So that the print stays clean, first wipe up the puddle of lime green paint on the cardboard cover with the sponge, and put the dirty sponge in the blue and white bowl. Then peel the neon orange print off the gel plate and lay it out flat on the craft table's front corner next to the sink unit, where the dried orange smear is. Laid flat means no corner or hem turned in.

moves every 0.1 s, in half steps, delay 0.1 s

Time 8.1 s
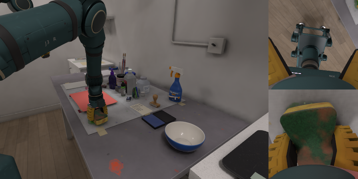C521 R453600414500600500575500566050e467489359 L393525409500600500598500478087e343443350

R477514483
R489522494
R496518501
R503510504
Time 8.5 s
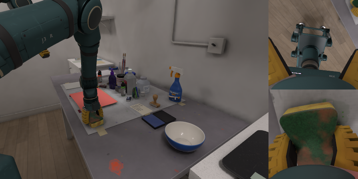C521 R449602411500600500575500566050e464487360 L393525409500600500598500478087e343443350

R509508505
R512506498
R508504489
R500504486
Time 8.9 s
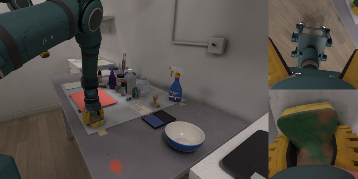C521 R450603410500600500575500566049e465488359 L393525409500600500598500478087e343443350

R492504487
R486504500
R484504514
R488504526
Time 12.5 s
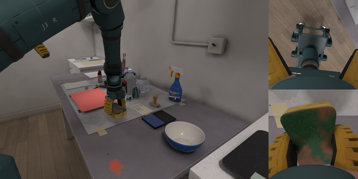C521 R477585404500600500575500566050e480477342 L393525409500600500598500478087e343443350

R441534553
R439534553
R437536554
R439534551
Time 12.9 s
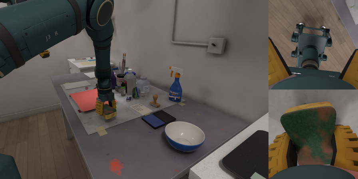C521 R464593415500600499575500566050e473485353 L393525409500600500598500478087e343443350

R446534546
R457534539
R475530522
R489524508
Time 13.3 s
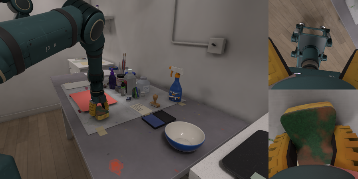C521 R453601425500600499575500566050e464496363 L393525409500600500598500478087e343443350

R496516499
R495512495
R499508492
R506506489
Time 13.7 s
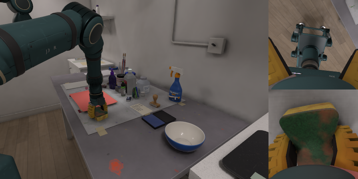C521 R452603424500600500575500566049e463496364 L393525409500600500598500478087e343443350

R512506496
R515506504
R508504511
R500504512
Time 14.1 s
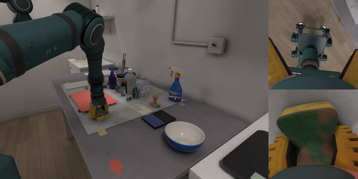C521 R454603425500600500575500566049e464497363 L393525409500600500598500478087e343443350

R493500507
R492494497
R491484481e508478489
R491476465
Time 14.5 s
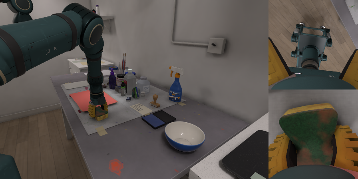C521 R452601424500600500575500566050e464495363 L393526409500600500598500478087e343443350

R488482443
R479494426
R476500419
R477502429
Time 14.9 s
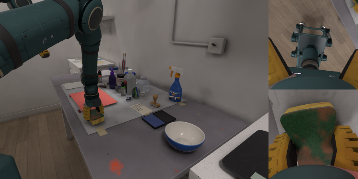C521 R449599412500600500575500566050e465487359 L393525409500600500598500478087e343443350

R485512454
R493520481
R495520495
R495514497
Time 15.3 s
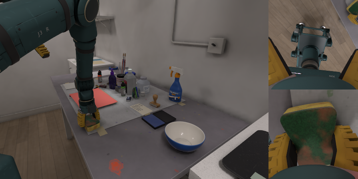C521 R446602403500600500575500566050e462483359 L394525409500600500598500478087e343443350

R499510492
R504508489
R511506494
R514504502
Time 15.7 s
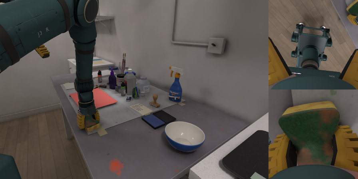C521 R447603402500600500575500566049e463484358 L393525409500600500598500478087e343443350

R512504510
R504504516
R496502511
R490498501
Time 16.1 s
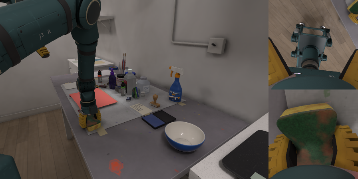C521 R448603404500600500575500566049e464485359 L393525409500600500598500478087e343443350

R497484496
R513468494
R547458493
R575456491
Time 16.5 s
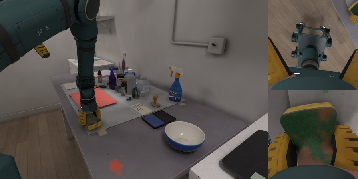C521 R449598403500600500575500566050e464482357 L393525409500600500598500478087e343443350

R592458491
R596456490
R592456491
R586460492
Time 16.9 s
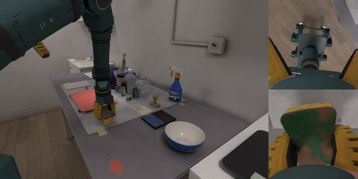C521 R469589401500600500575500566050e474477347 L393525409500600500598500478087e343443350

R570468492
R548478495
R522490499
hold
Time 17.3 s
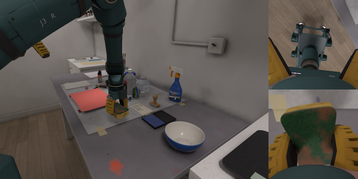C521 R482582400500600500575500566050e480475340 L393525409500600500598500478087e343443350

R500500500
R500500500
R502500498
R517500491
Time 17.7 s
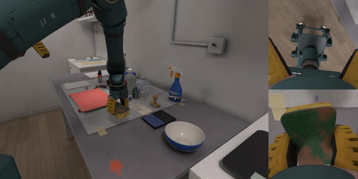C521 R482582400500600500575500566050e481475339 L393525409500600500598500478087e343443350

R538500482
R562500471
R579500462
R589500457
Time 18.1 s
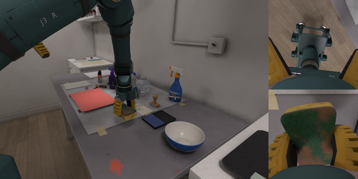C521 R494582394500600500575500566050e486475334 L393525409500600500598500478087e343443350

R591500456
R593500456e538514456
R591500456
R591500456
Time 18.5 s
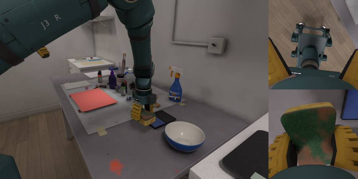C521 R515582384500600500575500566050e494478325 L393525409500600500598500478087e343443350

R589500459
R591500456
R591500456
R587502457
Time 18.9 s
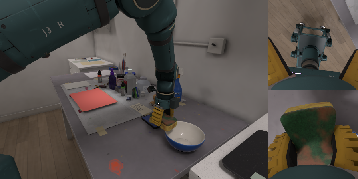C521 R534582375500600500575500566050e500482318 L393525409500600500598500478087e343443350

R581502460
R562500471
R543500479
R519500491
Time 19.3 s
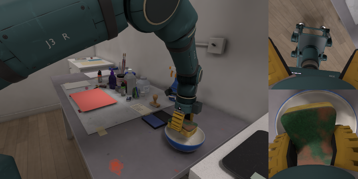C521 R548582368500600500575500566050e504487314 L394525409500600500598500478087e343443350

R506500497
hold
hold
R498518500
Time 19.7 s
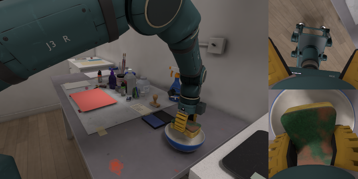C521 R549583368500600500575500566050e504487314 L393525409500600500598500478087e343443350

R498536500
R500546502
R500546502
R498546500
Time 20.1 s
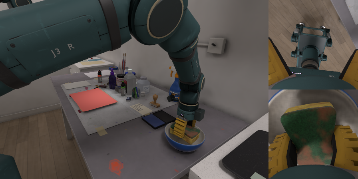C521 R549590368500600500575500566050e505491315 L393525409500600500598500478087e343443350

R500538500500500500514
R500522500
hold
hold
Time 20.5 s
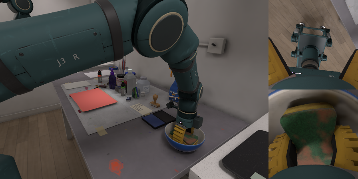C521 R549597368500600500575500566050e506496317 L394525409500600500598500478087e343443350

hold
hold
hold
hold
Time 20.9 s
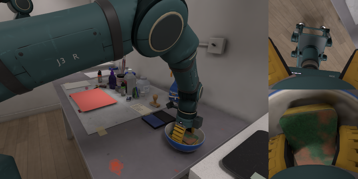C521 R549597368500600500575500566064e506496317 L393525409500600500598500478087e343443350

hold
hold
R500478500
R498452502500500500476
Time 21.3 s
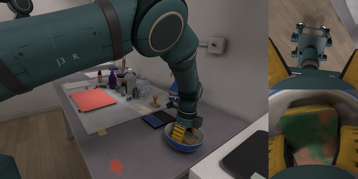C521 R548596368500600500575500566065e506496317 L393525409500600500598500478087e343443350

R490430516
R476422532500502500500
R457442549501512504500
R442468559501524506500
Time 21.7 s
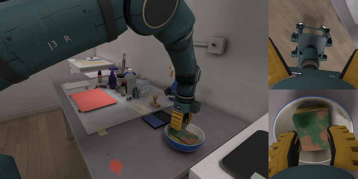C521 R543580375499600500577500563042e502486318 L393525409500600500598500478087e343443350

R434492560501532508500
R431504557501534508500
R431510555501536510500
R429510557501536510500e486506530
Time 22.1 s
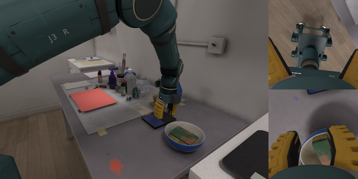C521 R528580387493600502591505542042e497484325 L393525409500600500598500478087e343443350

R431512555501536508500
R429512557501536508500
R433510554501536508500
R433510554501536510500
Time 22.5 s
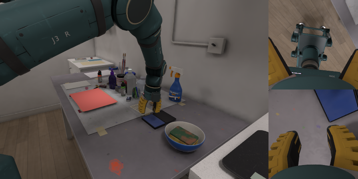C521 R515582398489599505598510519042e494485331 L393525409500600500598500478087e343443350

R431512555501536510500
R431510555501536508500
R431510555501536508500
R429510555501536510500
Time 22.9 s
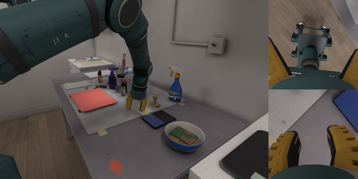C521 R498585411484598509598517489042e487487341 L393525409500600500598500478087e343443350

R429510557501536510500
R433510554501536508500
R433510554501536508500
R431512555501536508500
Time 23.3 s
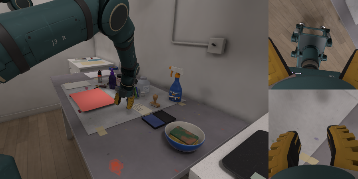C521 R485587421481597514591523466042e482488347 L393525409500600500598500478087e343443350

R431510555503536508500
R431510555503536508500
R431510555501536510500
R431510555501536510500
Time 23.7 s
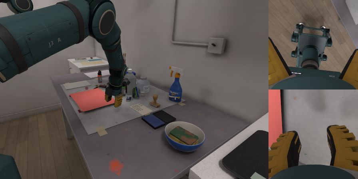C521 R468589435479595522575529441042e471492357 L393525409500600500598500478087e343443350

R433510554501534508500
R440510549501532506500
R451508537501526506500
R465504525503518504500
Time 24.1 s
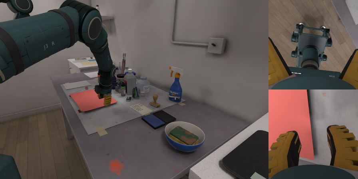C521 R455592445480594527557533425042e461495364 L393525409500600500598500478087e343443350

R486502512502508502500
R495500505
hold
R500500500
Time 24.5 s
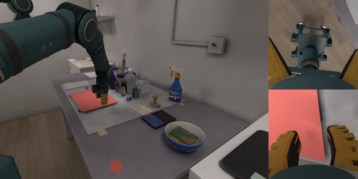C521 R453592447480594528554534423042e459496365 L393525409500600500598500478087e343443350

R500504500
R499520504
R497536508
R496544511
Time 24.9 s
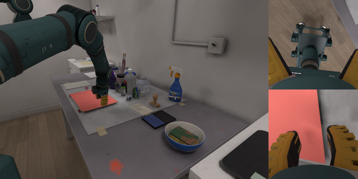C521 R452596448480594528554534423042e458499367 L393525409500600500598500478087e343443350

R494538513
R490522514
R490504514
R490492514
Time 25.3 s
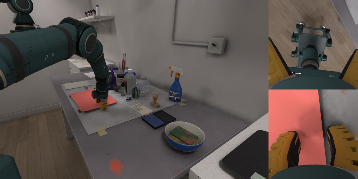C521 R451601450480594528554534423042e457505368 L393525409500600500598500478087e343443350

R492486511502500502500
R495484509505500503500
R499484504507500505500
R497484505509500507500
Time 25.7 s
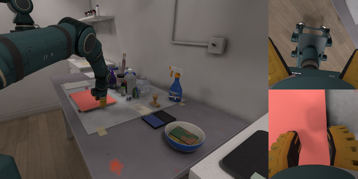C521 R450598453479593530553537424042e456505369 L393525409500600500598500478087e343443350

R497484505511500508500
R497484505514500510500
R499486504516500510500
R499486504518500512500
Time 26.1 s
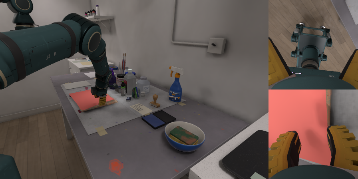C521 R449595453473588538551547428042e461503366 L393525409500600500598500478087e343443350

R497486507518500514500
R493490507520500515500
R491494509523500517500
R494496511523500517500
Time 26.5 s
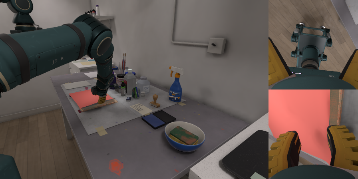C521 R447592455463577552544564437042e472506361 L393525409500600500598500478087e343443350

R494494511522500515500
R495494509520500513500
R497496505514500510500
R498498502507500505500
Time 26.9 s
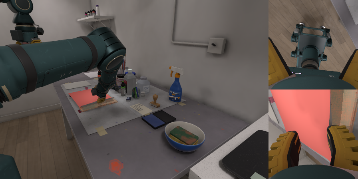C521 R446591457456565562537576446042e480514357 L393525409500600500598500478087e343443350

hold
hold
hold
R502504498495500497500
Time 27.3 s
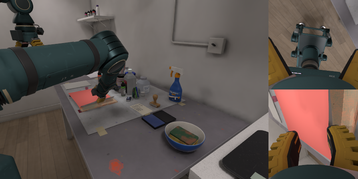C521 R446591457456564563537576447042e481514356 L393525409500600500598500478087e343443350

R503506495489500492500
R505506493482500486500
R507510491475500483500
R507510493473500482500
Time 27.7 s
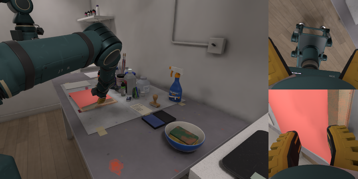C521 R447593456462575554543566438042e473507361 L393525409500600500598500478087e343443350

R505510493471500480500
R503508495471500478500
R503510495471500478500
R502512498471500480500
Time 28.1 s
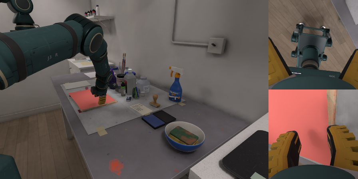C521 R448595454475590536552544427042e459503367 L393525409500600500598500478087e343443350

R502514498471500480500
R500516500471500480500
R498516500473500480500
R498518502473500482500
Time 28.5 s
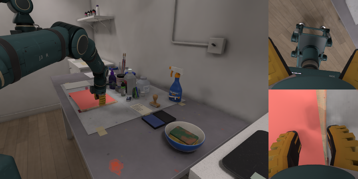C521 R448598454489598516557519420042e446510373 L393525409500600500598500478087e343443350

R498516502475500483500
R500514500482500486500
R498508500486500490500
hold
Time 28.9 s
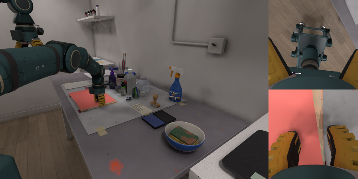C521 R448601454498600502558503418042e440520375 L393525409500600500598500478087e343443350

R500502500498500498500
hold
hold
hold
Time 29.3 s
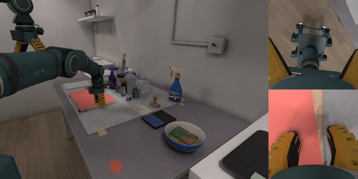C521 R448601454500600500557500418042e439525375 L393525409500600500598500478087e343443350

R500502500
hold
R500504500
R500504500
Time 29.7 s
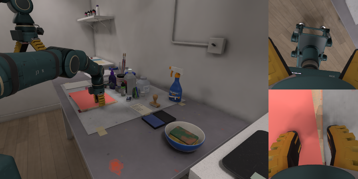C521 R448601455500600500558500418042e439525375 L393525409500600500598500478087e343443350

hold
R502504498
R505504493
R508504489
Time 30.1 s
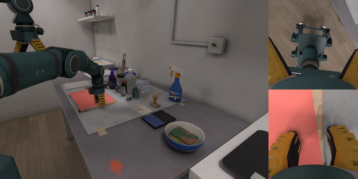C521 R448601454499600500558501418042e439525375 L393525409500600500598500478087e343443350

R512504484
R513502480
R515502478
R514504482
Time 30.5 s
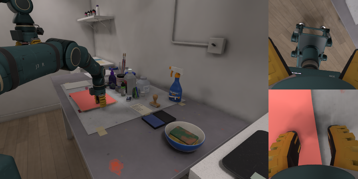C521 R451601450499600500558501418043e442516374 L393525409500600500598500478087e343443350

R508504487
R507502491
hold
hold
